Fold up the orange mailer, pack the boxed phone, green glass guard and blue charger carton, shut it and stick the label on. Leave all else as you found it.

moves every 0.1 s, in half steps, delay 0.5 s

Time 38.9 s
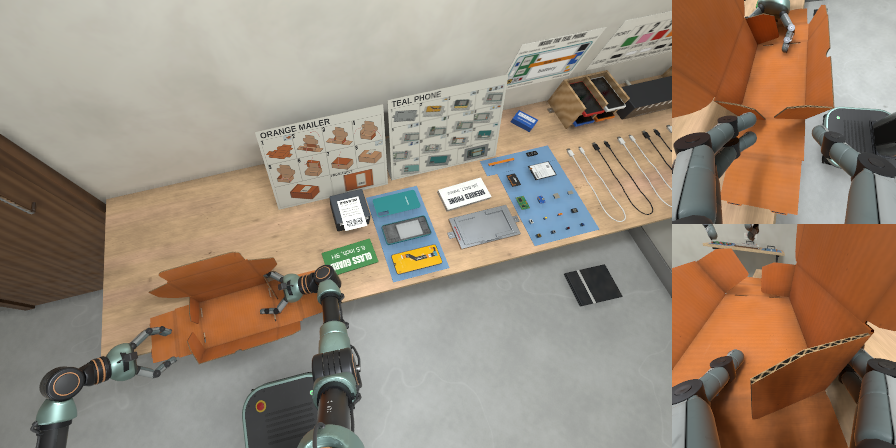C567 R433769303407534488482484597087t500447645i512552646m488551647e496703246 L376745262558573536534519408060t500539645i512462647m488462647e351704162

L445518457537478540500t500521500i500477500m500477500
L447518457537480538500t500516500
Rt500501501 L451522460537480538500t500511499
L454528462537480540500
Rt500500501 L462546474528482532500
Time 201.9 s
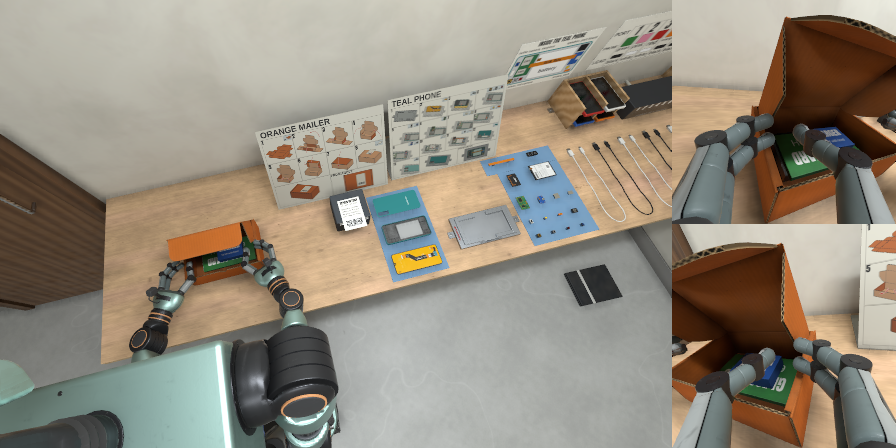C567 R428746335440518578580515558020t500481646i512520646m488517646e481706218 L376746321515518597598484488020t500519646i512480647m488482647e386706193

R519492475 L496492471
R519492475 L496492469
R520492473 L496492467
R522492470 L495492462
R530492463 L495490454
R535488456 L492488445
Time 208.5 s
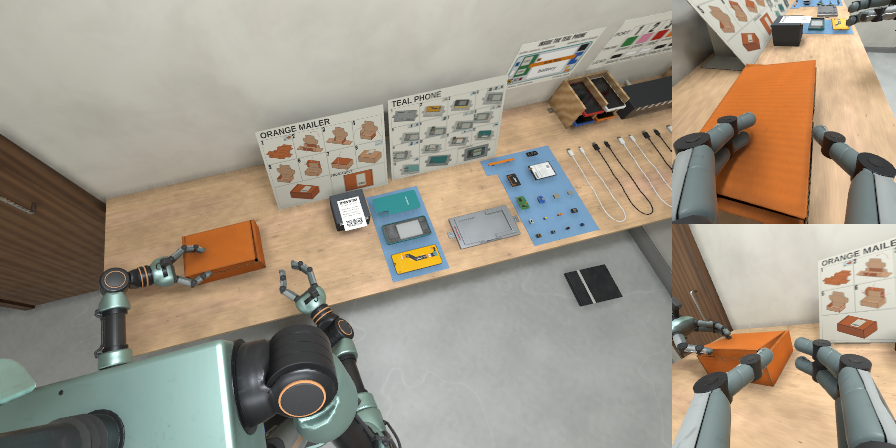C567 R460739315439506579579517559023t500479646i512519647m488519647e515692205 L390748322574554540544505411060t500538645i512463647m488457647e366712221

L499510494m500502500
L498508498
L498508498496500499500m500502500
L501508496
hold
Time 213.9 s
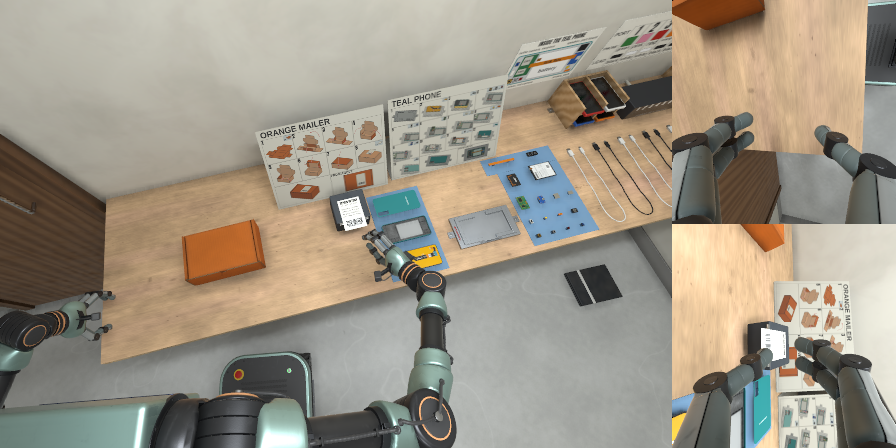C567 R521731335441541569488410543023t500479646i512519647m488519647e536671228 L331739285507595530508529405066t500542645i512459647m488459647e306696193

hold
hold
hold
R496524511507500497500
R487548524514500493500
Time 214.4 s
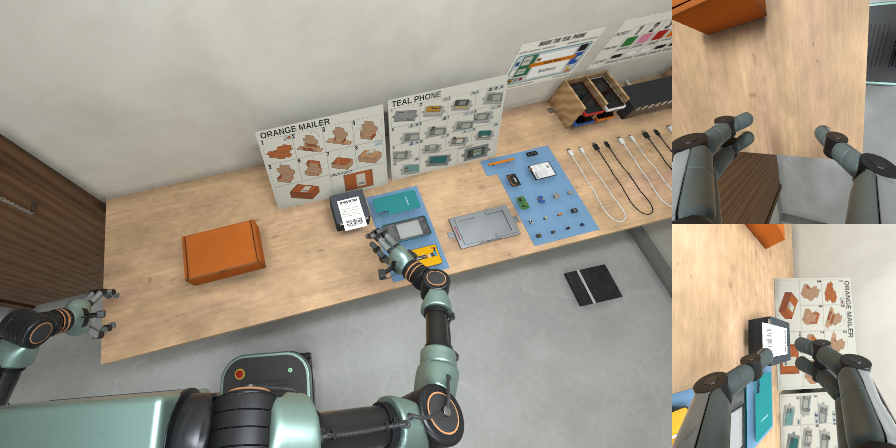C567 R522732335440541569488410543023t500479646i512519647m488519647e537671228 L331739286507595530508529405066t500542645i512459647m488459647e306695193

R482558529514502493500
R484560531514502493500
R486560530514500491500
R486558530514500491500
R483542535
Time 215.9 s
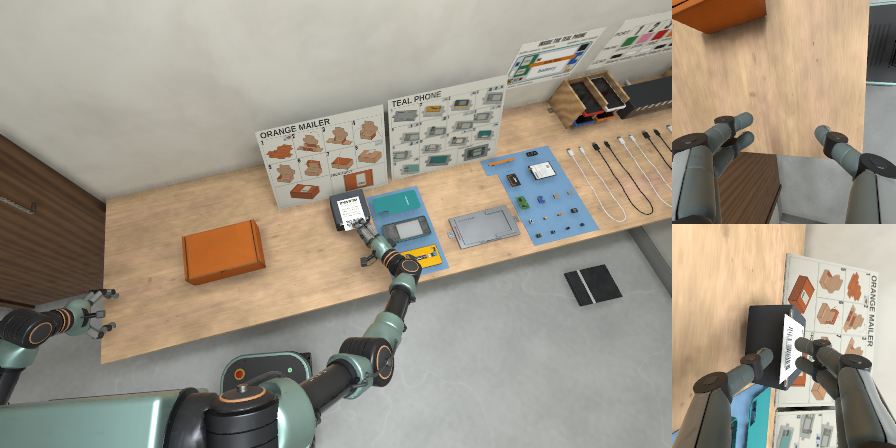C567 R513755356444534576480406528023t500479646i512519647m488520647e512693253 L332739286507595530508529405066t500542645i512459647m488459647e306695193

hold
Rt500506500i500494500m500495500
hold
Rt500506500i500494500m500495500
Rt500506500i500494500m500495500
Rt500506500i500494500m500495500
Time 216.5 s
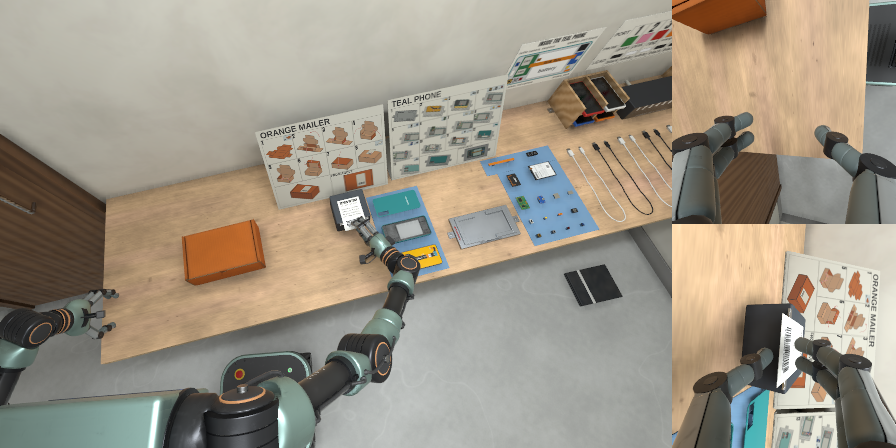C567 R513755356444534576480406528023t500479646i512519647m488520647e512693254 L332739286507595530508529405066t500542645i512459647m488459647e306695193

Rt500506500i500494500m500495500
Rt500506500i500494500m500495500
Rm500495500
Ri500498499m500495500
Rt500506497i500493497m500497498
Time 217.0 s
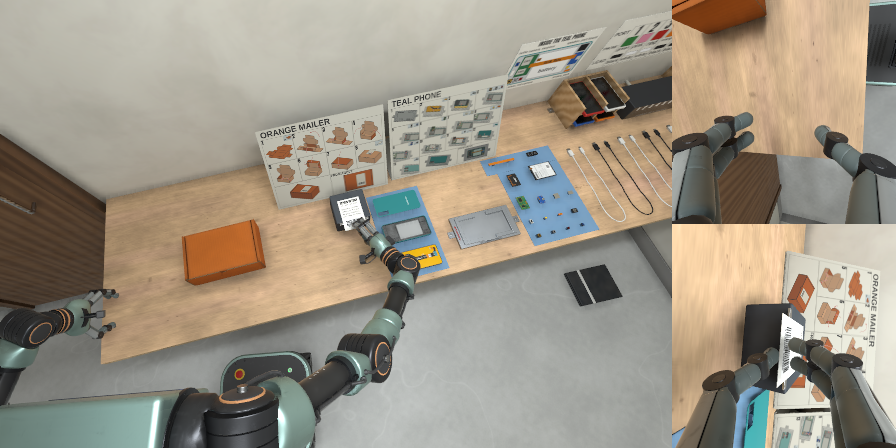C567 R513755356444534576480406528006t500489646i512511647m488512647e512693254 L332739286507595530508529405066t500542645i512459647m488459647e306695193

Rt500514492i500487494m500492495
Rt500522487i500481491m500486492
Rt500522487i500480490m500485492
R501496496m500485493
R501490494
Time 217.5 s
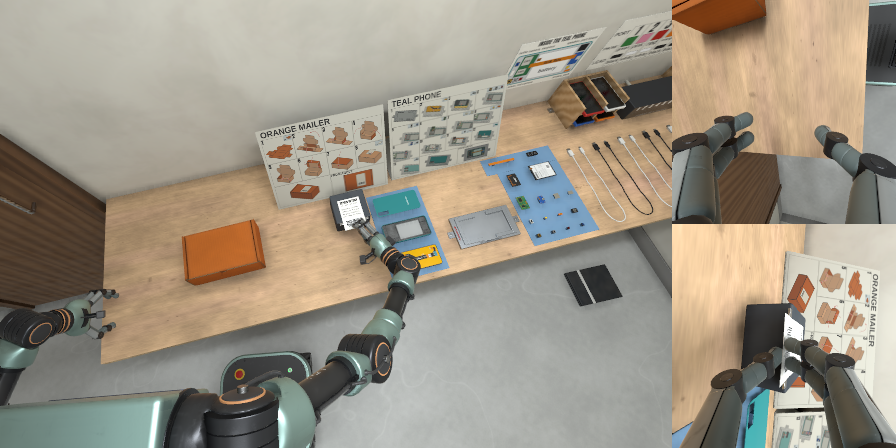C567 R513755356444534576480406528000t500492647i512508648m488508647e512693254 L332739286507595530508529405066t500542645i512459647m488459647e306695193

R502484492
R502482492m500487494
R504474489
R505462487t500519489m500485492
R503454484t500513494i500488494m500489495
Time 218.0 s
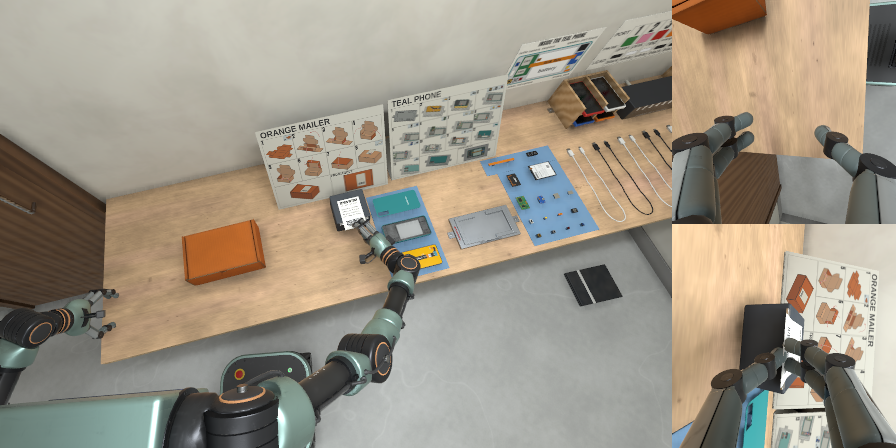C567 R513754357444534576480406528000t500494645i512507647m488506645e512693253 L332739286507595530508529405066t500542645i512459647m488459647e306695193

R503450484t500512494i500489495
R503452484i500490495
R503452484
R503452482
R502452482
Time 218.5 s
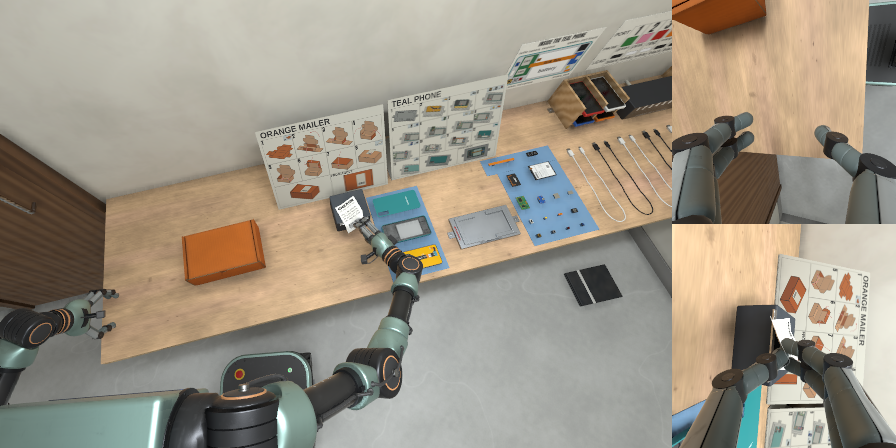C567 R514746354444535576480406528000t500496644i512504646m488506646e518691244 L332739286507595530508529405066t500542645i512459647m488459647e306695193

R501464486
R500482492
R498494498
hold
hold
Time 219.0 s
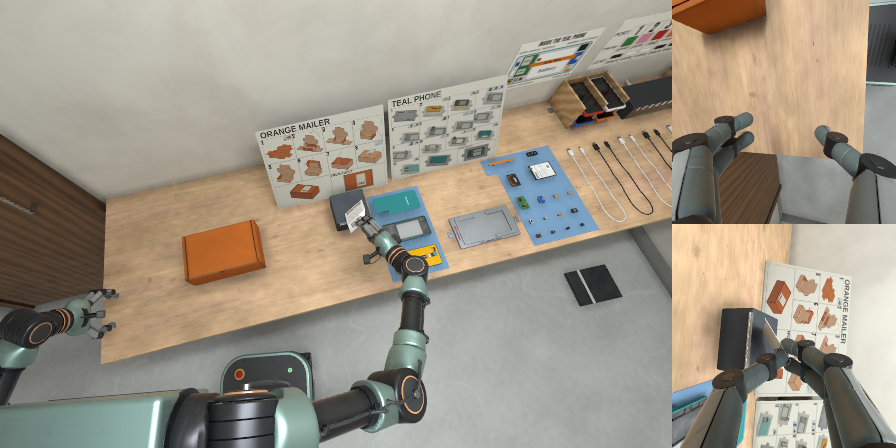C567 R515733350444535576480406528000t500496644i512504646m488506646e527683234 L332739286507595530508529405066t500542645i512459647m488459647e306695193

R465496493487500502500 L500498500
R427494488473502505500 L502496500500498500500
R411492485471502504500
R407492484475500501500
R407494484480502500500
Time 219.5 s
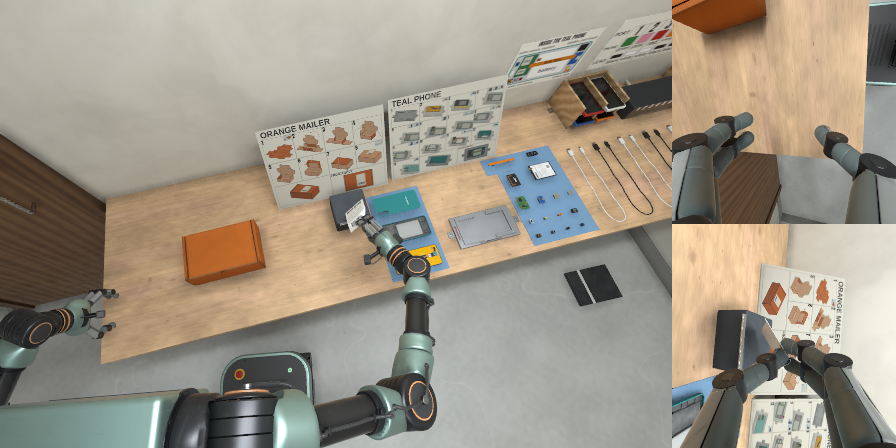C567 R515731349444534576480406528000t500496644i512504646m488506646e529682233 L332739286507595530508529405066t500542645i512459647m488459647e306695193

R405494483485502501500
R405494483495502503500
R405496483502502502500
R406496481506502501500 L500498498
R406496481510502502500
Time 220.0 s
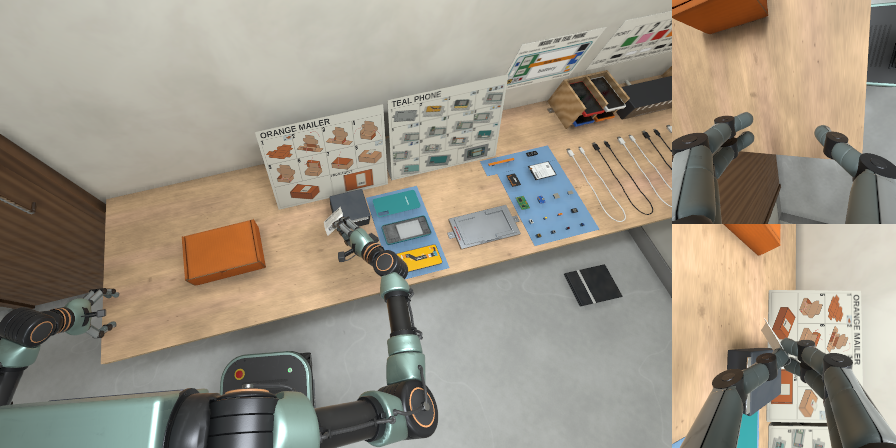C567 R492731346444550567483415549000t500496644i512504646m488506646e528683229 L332739287506595530509529405066t500542645i512459647m488459647e307696194

R406496481509502504500
R407496484509502504500
R407496484509502506500
R406496481509502508500
R406496481505500507500t500511494m500488494
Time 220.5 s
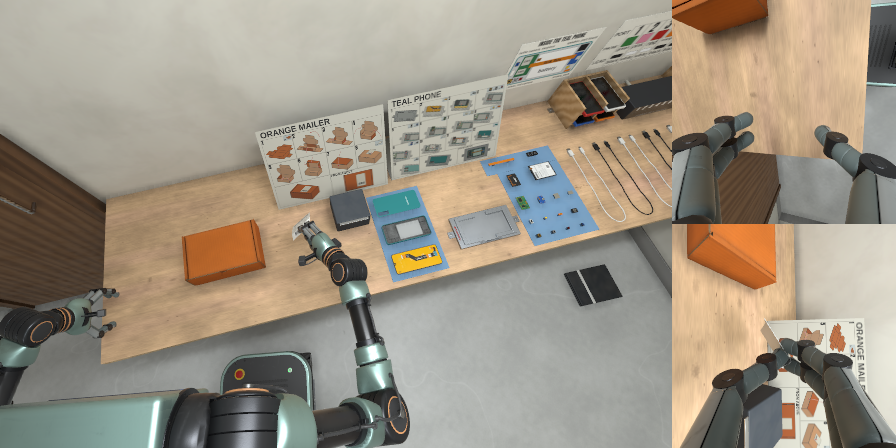C567 R466730342445547569486413548000t500496644i512504646m488506646e513697224 L333738287506595530509529405066t500542645i512459647m488459647e308697194

R413496485501500504500
R449496490
R485498495
hold
R504498499502500502500
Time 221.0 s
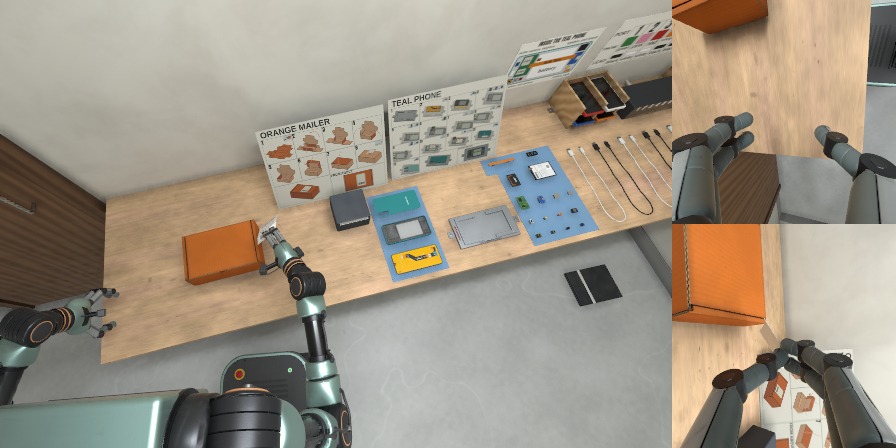C567 R440729338444539573492409541000t500496644i512504646m488506646e484709216 L332738287506595530509529405066t500542645i512459647m488459647e308697194

hold
R500498498500500500500
hold
hold
hold
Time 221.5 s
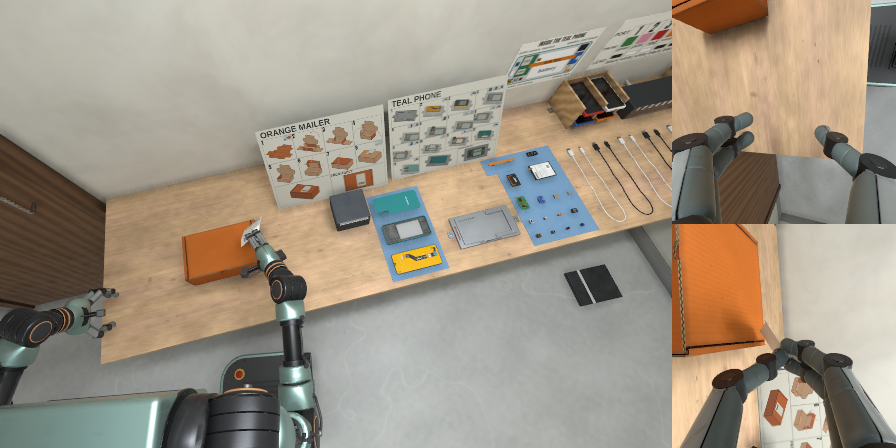C567 R433729337444538574493409541000t500496644i512504646m488506646e475710215 L332738287506595530509529405066t500542645i512459647m488459647e308697194

hold
R502500498
R502500498
hold
hold
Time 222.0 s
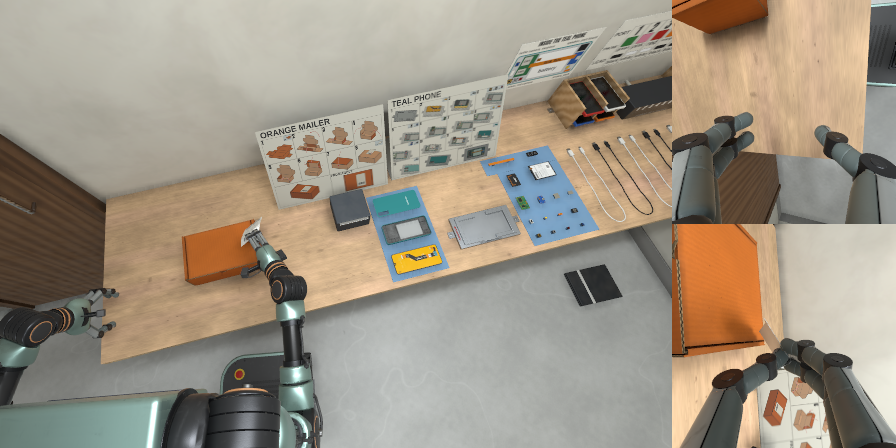C567 R433729337444538574493409541000t500496644i512504646m488506646e475710215 L332739287506595530509529405066t500542645i512459647m488459647e308697194

B499505500
B498517500
B497532500
L489502496 B496543500
B495547500
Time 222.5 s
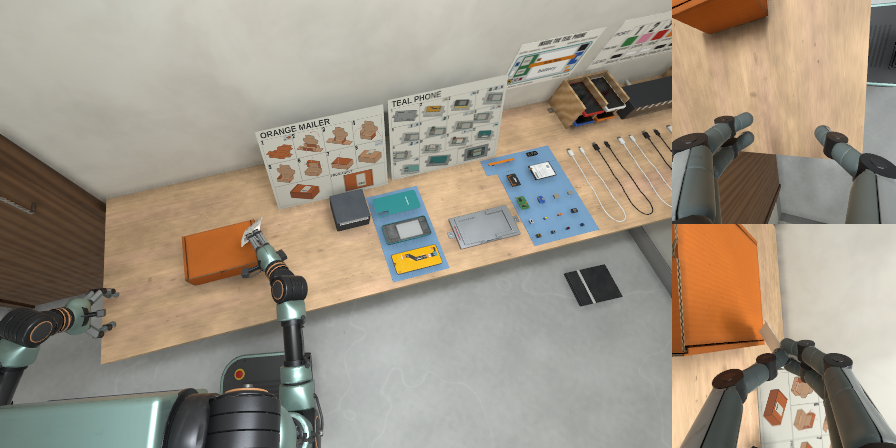C567 R434729337444538574493409541000t500496644i512504646m488506646e475710215 L332739287506595530509529405066t500542645i512459647m488459647e308697194

L491502496500500500500 B495543500
B496531500
R515500499 L514494501 B499514500
hold
hold
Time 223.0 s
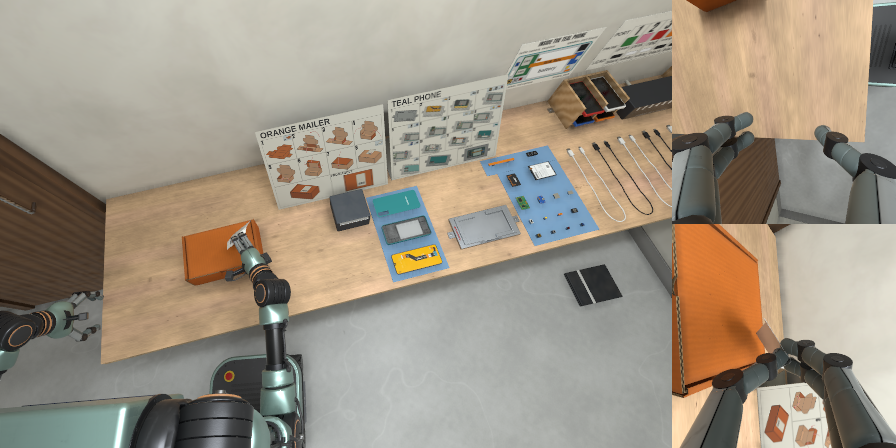C567 R416729334444538574492409541000t500496644i512504646m488506646e457710212 L315739283506595530509529405066t500542645i512459647m488459647e290696191

hold
Rt500511495m500487493
hold
hold
hold
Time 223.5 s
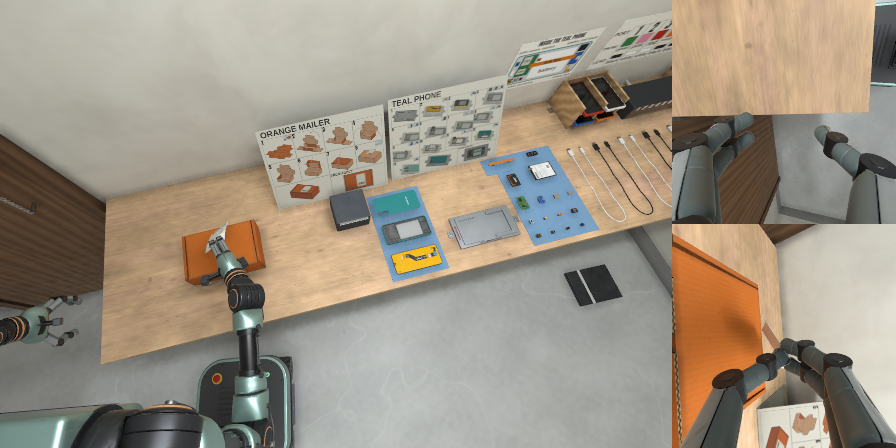C567 R409729332444538574493409541000t500496644i512504646m488506646e450710210 L308738282506595530509529405066t500542645i512459647m488459647e284698189

hold
hold
R501522496508500502500
R500544492513500505500
R500548490507504504500
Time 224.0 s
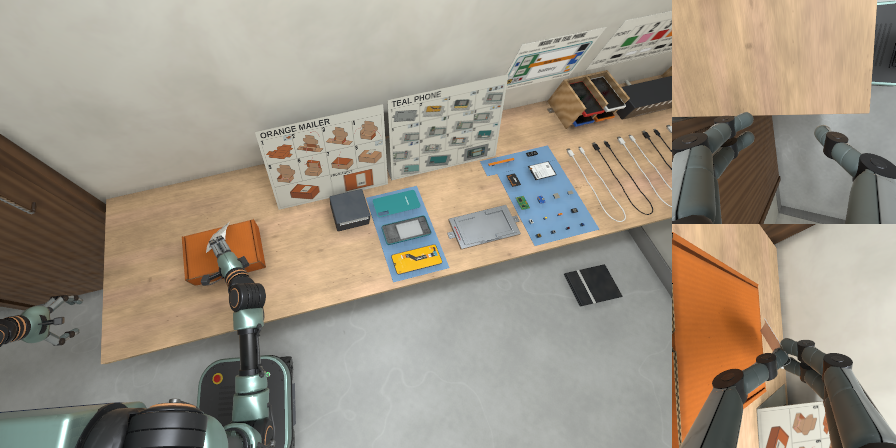C567 R408729332444538574492409541000t500496644i512504646m488506645e450710210 L306739282506595530509529405066t500542645i512459647m488459647e283697189

R502542488498508500500
R502532488491508496500
R502528488487506495500
R502524490484504497500
R502524490484502497500
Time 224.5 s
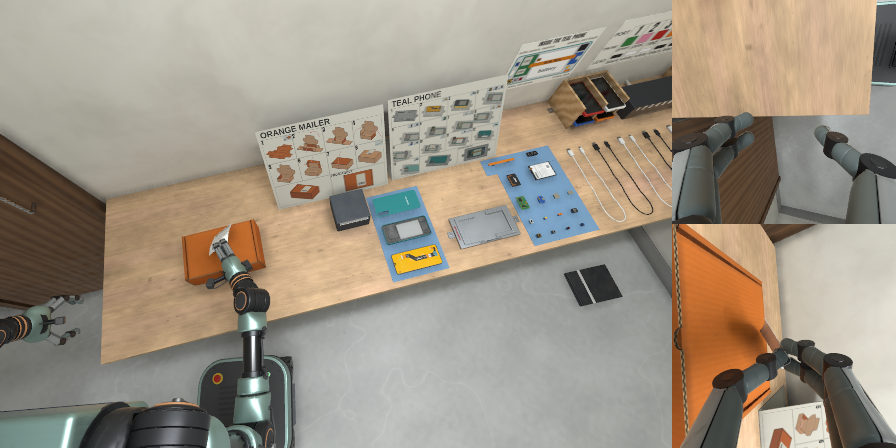C567 R408736331444533576495407536000t500496645i512504646m488506645e448710208 L307739282506595529509529405066t500542645i512459647m488459647e283697189

R502522490484500497500
R504520491484500497500
R503510495490500498500
Rm500485492
R502504498t500513493i500488494m500483491
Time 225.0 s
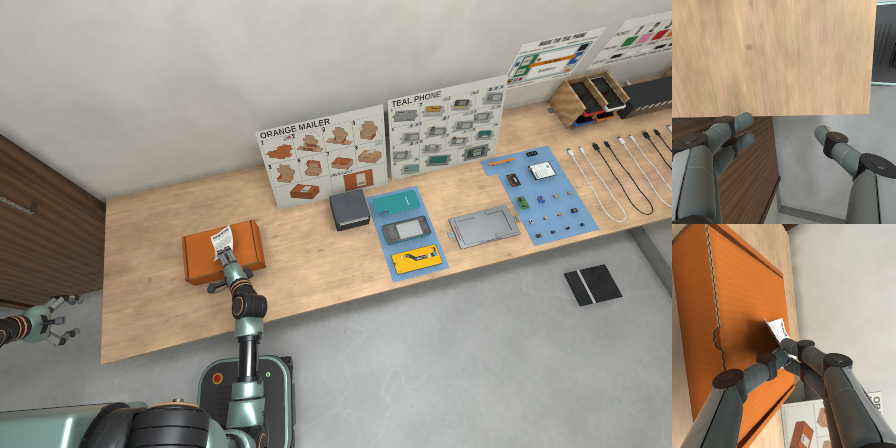C567 R409745329449543574494412547000t500496645i512504646m488506645e445710207 L307739282506595529509529405066t500542645i512459647m488459647e283697189

Rt500515492i500487494m500481490
Rt500516491i500486493m500480489
R500504498498506500500
R500504498498514500500
R501504496500516500500
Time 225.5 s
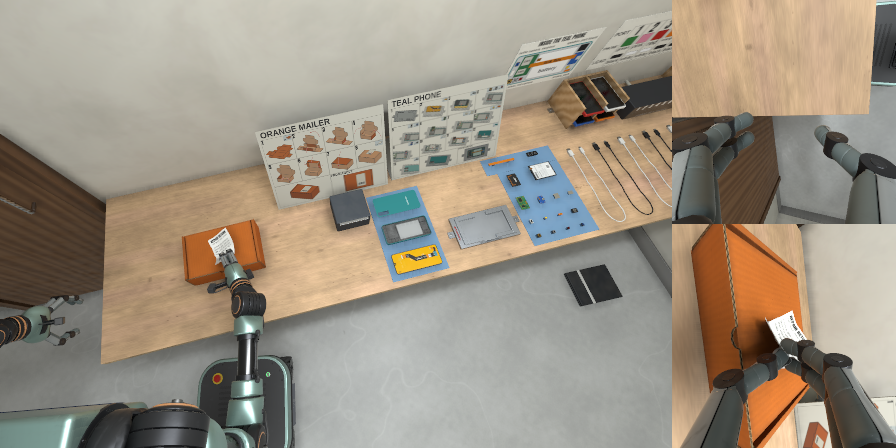C567 R409747328450549571493416553000t500496644i512504646m488507646e445710207 L307739282506595530509529405066t500542645i512459647m488459647e283697189

R501504496500516500500
R501504496498518500500
R501504496498518500500
R501504496500518500500
R501504496500516500500
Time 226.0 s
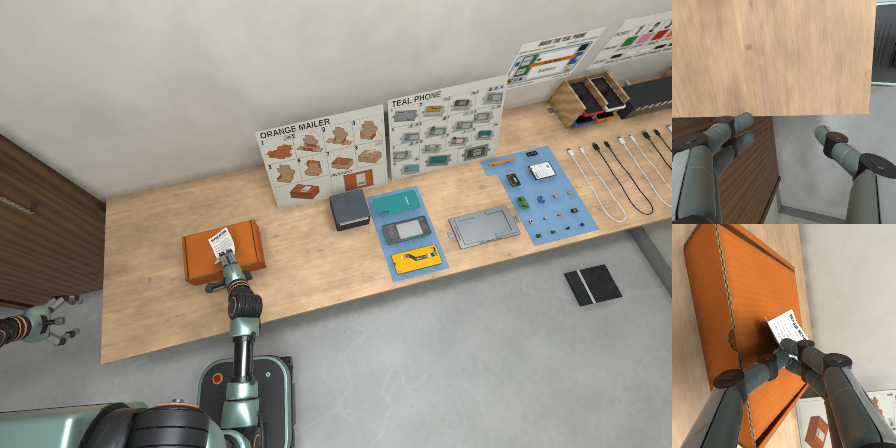C567 R409747328455549575497416553000t500497644i512504646m488507646e441710205 L307739282506595530509529405066t500542645i512459647m488459647e283697189

hold
R503502496
R503502496498502500500
hold
hold
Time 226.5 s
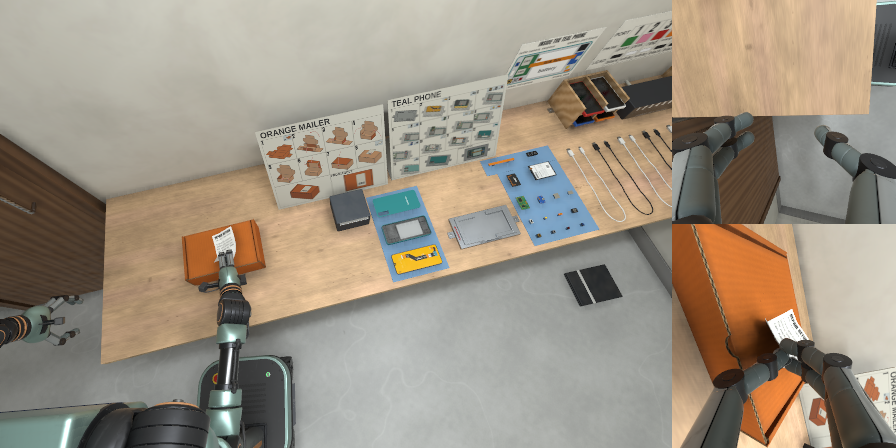C567 R408747328468549581506415553000t500497644i512504646m488507646e431708202 L307739282506595530509529405066t500542645i512459647m488459647e283697189

R503500496t500511494i500490495m500484492
R504498499t500504498i500496498m500494497
R506496499t500499500i500501500m500501500
R506494501t500498500i500502500m500503500
R504492501t500497500i500503500m500504500
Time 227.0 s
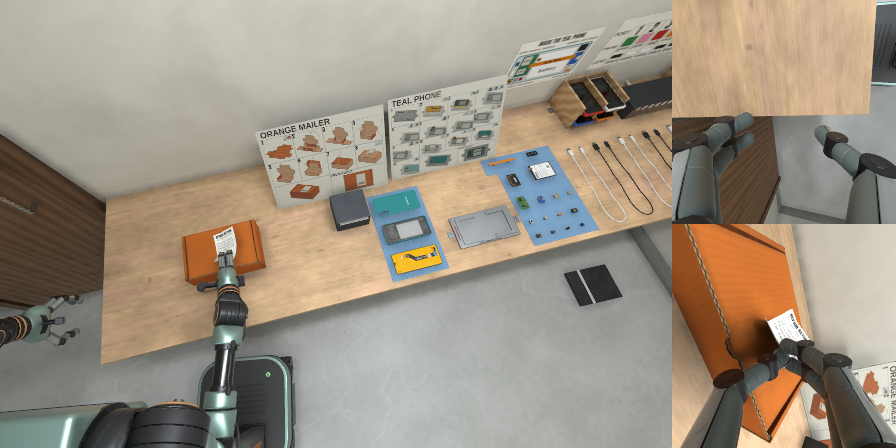C567 R408747328469549581506416553000t500497644i512504646m488507646e430708201 L307739282506595530509529405066t500542645i512459647m488459647e283697189

R502490502498498502500t500496500i500504500m500505500
R501490504491496502500t500485500i500513500m500513500
R501490506485494501500t500477500i500518500m500519501
R502492509479492502500t500475500i500518501m500515501
R502494511473490503500t500479499i500512500m500507500
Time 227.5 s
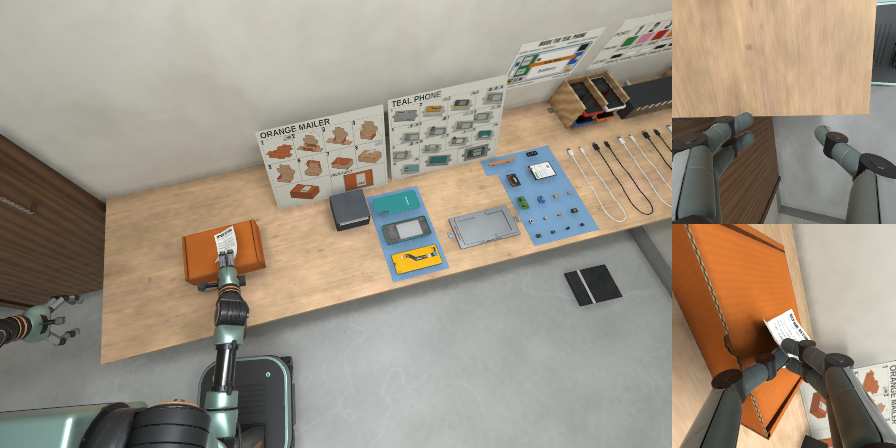C567 R409746328469550581506416554000t500494644i512506646m488510646e431708202 L307739282506595529509529405066t500542645i512459647m488459647e283697189

R502496511467488504500t500486499m500502500
R502498511464486505500t500493499
R504500513462484505500t500498500
R504502513463486503500t500502501
R503500507477490502500t500505501
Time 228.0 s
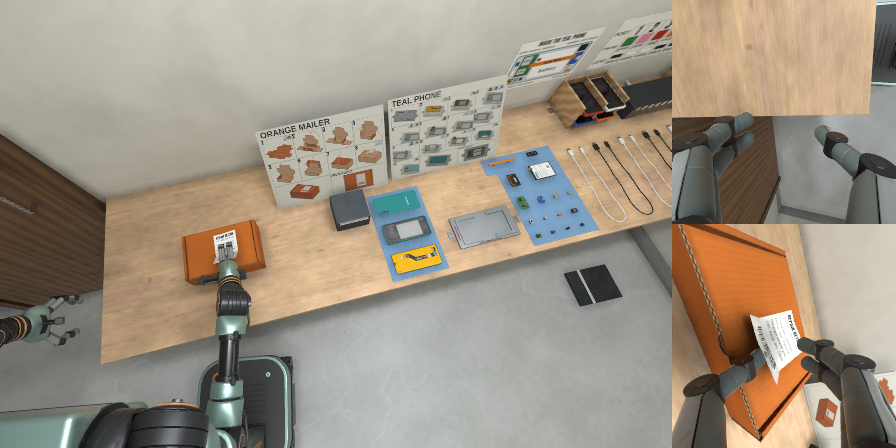C567 R409745330463561570504426567043t500466645i512526647m488528647e435711210 L307739282506595530509529405066t500542645i512459647m488459647e283697189

R502498500492496500500t500507501
Rt500507501
Rt500507501
Rt500506500
R502500498498498502500t500503500i500502500m500502500
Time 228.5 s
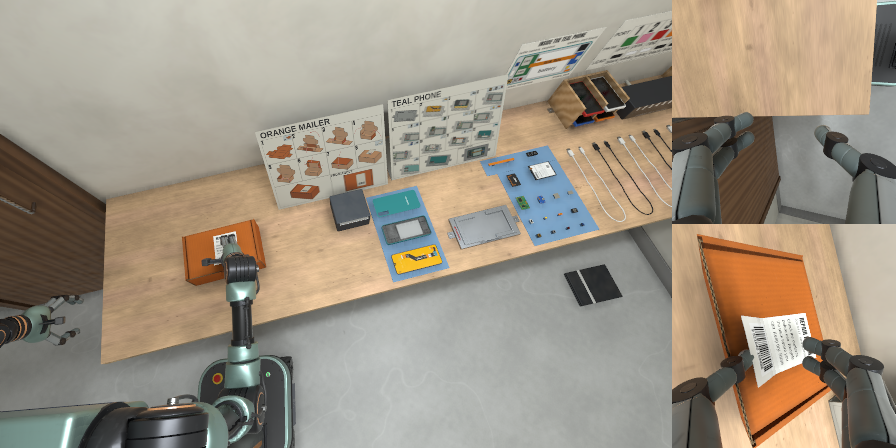C567 R409745333454577545498449586050t500461644i512528646m488528646e442712226 L307739282506595529509529405066t500542645i512459647m488459647e283697189

R502504500481492502500
R502508502465486503500
R501508504458484504500t500499500
R499508504458484504500
R497506504460484504500t500499500
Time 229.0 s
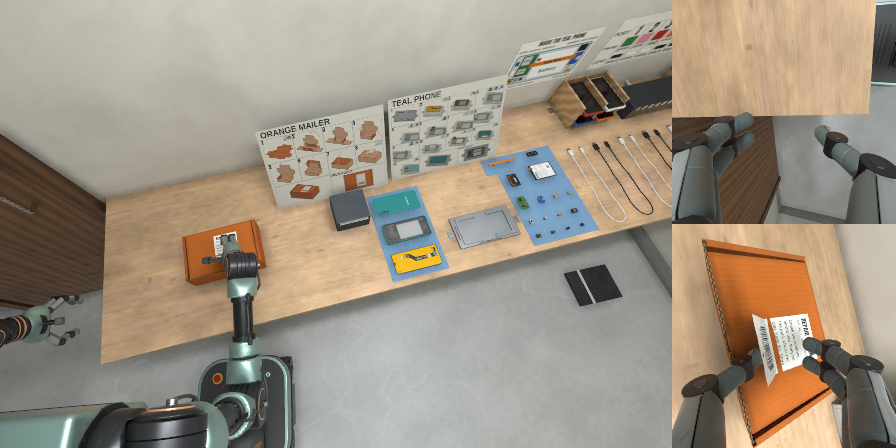C567 R409745332453578542497451587040t500471645i512528646m488528646e443712229 L307739282506595530509529405066t500542645i512459647m488459647e283697189

R498506502465486503500
R498504500469488502500
R498502498475490503500
R500502498485494501500
R502502498
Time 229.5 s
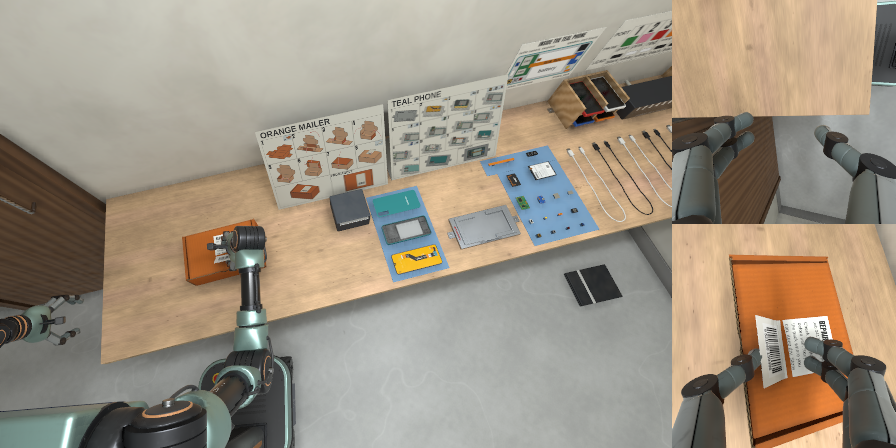C567 R409748332446584505485485598043t500470645i512530646m488529646e445707251 L307739282506595529509529405066t500542645i512459647m488459647e283697189

R502500500498500500500
R501500504
R501502506
R501500506
R501500504m500503501
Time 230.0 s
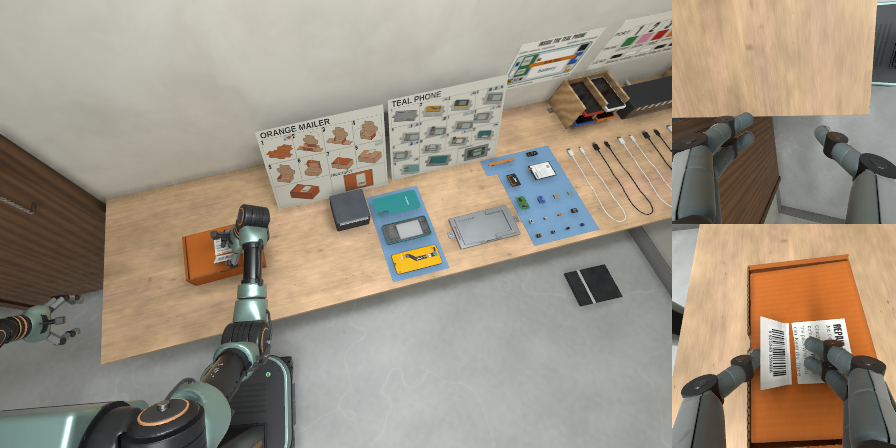C567 R408749332445582485477503597043t500470645i512530646m488529646e444702261 L307739282506595530509529405066t500542645i512459647m488459647e283697189

hold
Rm500504501
Rm500505501
Rm500505502
R501502496498500500500m500506502
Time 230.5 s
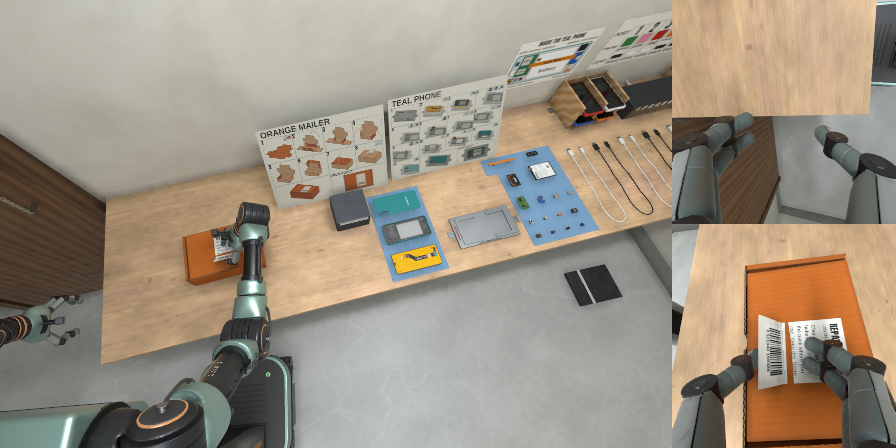C567 R408749334445582484477503597041t500470645i512530646m488527646e444701263 L307739282506595529509529405066t500542645i512459647m488459647e283697189

R499504494496500499500
R499508494496500499500m500506501
R499512496
Rm500506502
hold
R499504494
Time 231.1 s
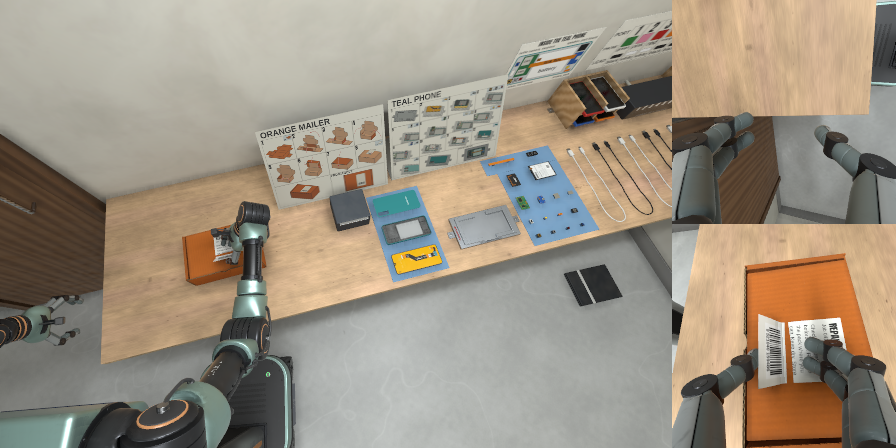C567 R408749334445582484478504597042t500470645i512530646m488529646e444701264 L307739282506595530509529405066t500542645i512459647m488459647e283697189

R500498490m500507503
R501498474496500499500m500507502
R501502455
R503504445m500501500
R503504444m500498500
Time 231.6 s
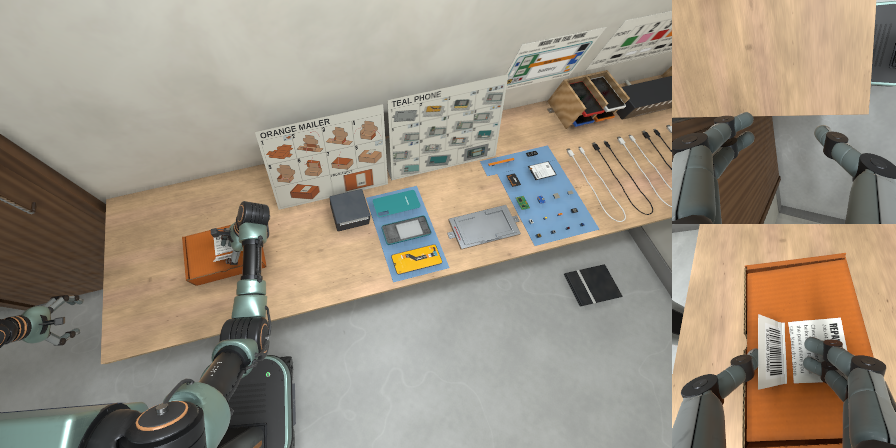C567 R408749333445582484478504597042t500470645i512530646m488529646e444701264 L307739282506595530509529405066t500542645i512459647m488459647e283697189

R503506464m500495500
R503510486m500494500
R501512496m500493499
R501514496m500492499
R503514495m500492500
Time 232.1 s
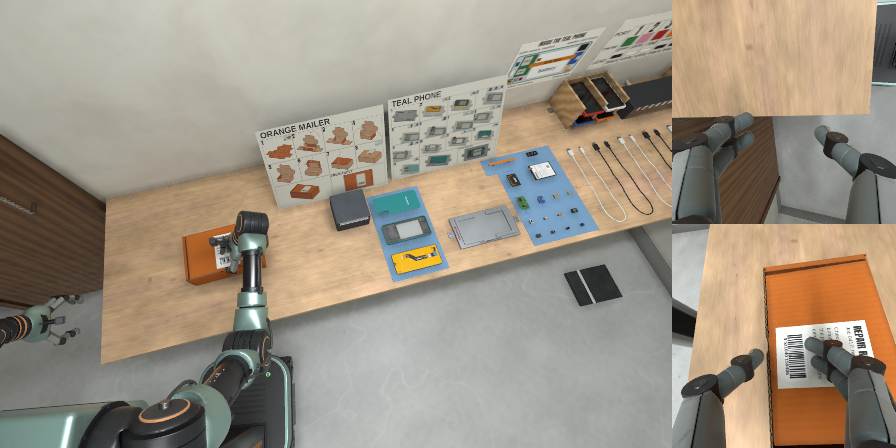C567 R408749323446582483478505597047t500470645i512530646m488537648e445706254 L307739282506595530509529405066t500542645i512459647m488459647e283697189

Rm500492500
R504506493
R502500500m500492500
R494498521m500492500
R486498542
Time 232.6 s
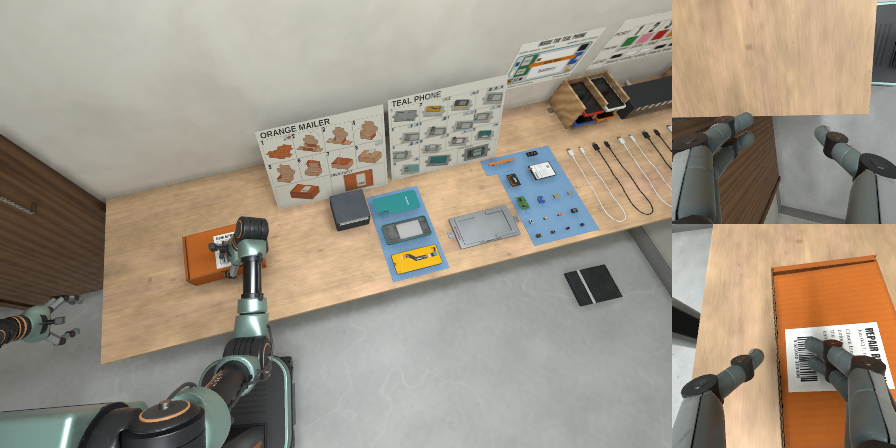C567 R408749323445582484477504597045t500470645i512530646m488533646e445706253 L307739282506595529509529405066t500542645i512459647m488459647e283697189

R484496552
R483496554m500503501
R484496552m500505501
R486496550m500506501
R492500529m500507501
